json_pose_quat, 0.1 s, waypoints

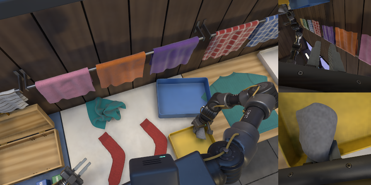R 261 -434 38, -18 24 -95, 7 97 23, 15. L 316 211 189, 42 -91 0, 83 39 39, 19. Camera 111 17 1284, 38 -17 -91, -39 -92 0
{"right": {"position": [0.261, -0.434, 0.038], "rotation": [0.096, -0.025, -0.988, -0.118], "gripper": 0.015}, "left": {"position": [0.316, 0.211, 0.189], "rotation": [0.661, 0.488, 0.509, -0.255], "gripper": 0.019}}

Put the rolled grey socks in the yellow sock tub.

{"right": {"position": [0.259, -0.446, 0.031], "rotation": [0.085, -0.023, -0.988, -0.123], "gripper": 0.011}, "left": {"position": [0.317, 0.210, 0.190]}}
